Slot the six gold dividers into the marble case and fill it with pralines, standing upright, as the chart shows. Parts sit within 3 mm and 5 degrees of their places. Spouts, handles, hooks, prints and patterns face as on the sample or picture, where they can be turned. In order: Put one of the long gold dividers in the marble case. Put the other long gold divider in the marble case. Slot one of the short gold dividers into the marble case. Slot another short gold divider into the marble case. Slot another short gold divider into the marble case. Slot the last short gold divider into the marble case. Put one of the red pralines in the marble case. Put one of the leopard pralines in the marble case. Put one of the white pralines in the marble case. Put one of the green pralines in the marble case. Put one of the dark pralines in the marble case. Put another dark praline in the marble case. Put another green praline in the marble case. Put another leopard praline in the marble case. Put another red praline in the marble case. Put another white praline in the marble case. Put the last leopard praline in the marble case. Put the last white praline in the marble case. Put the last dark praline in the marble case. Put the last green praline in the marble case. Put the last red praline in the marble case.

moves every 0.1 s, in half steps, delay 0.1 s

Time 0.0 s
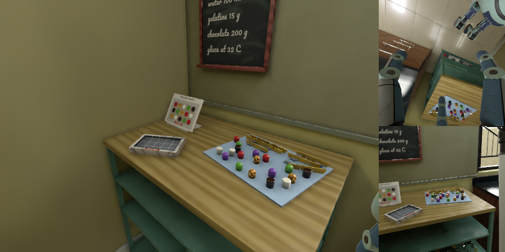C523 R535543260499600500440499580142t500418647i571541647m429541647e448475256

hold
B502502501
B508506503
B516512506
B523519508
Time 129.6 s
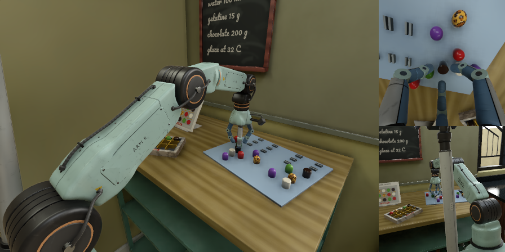C523 R553597437500600500404500472039t500472647i524514647m476514647e497521371

R500500500
hold
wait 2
R497508500t500505500i495497500m505497500
R495516496
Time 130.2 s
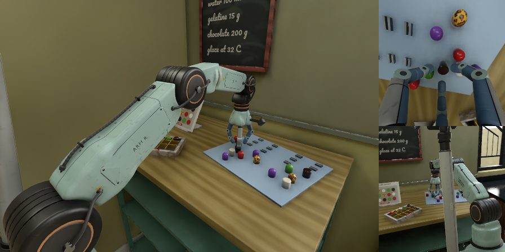C523 R553597437500600500404500472039t500473647i524514647m476514647e497521371

R496518498t500505500i495497500m505497500
R500514500t500505500i495497500m505497500
R500508500t500505500i495497500m505497500
R500502500t500505500i495497500m505497500
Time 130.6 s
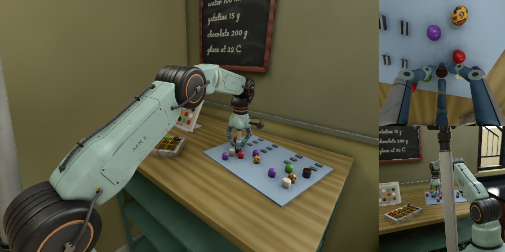C523 R552601437500600500404500472025t500479647i518511647m483510647e497521371

Rt500501499i498499499m502499499
Rt500504498i494496497m506497497
Ri493496496m507496496
Rt500505498i494497497
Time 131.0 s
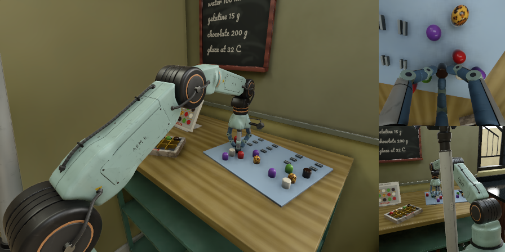C523 R552601437500600500404500472022t500481647i517509647m484509647e497521371

R500498500m506497497
R500486500
R498468501
R491444501
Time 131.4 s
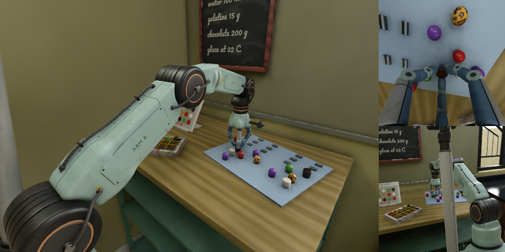C523 R552599437500600500404500472021t500481646i516509647m484509647e497520371

R476428505500502500500
R446434511500504500500
R418450519498508501500
R401468523498510501500
